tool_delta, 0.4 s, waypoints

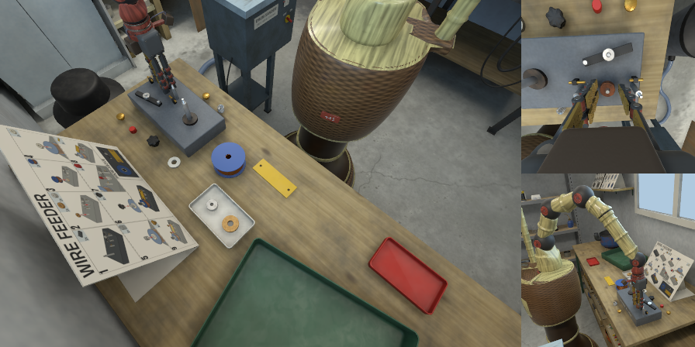R -301 586 611, 0 100 0, -72 0 70, 43. Camera 1438, 2 90 44, 100 -2 0

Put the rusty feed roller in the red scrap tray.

R499499500500500500482
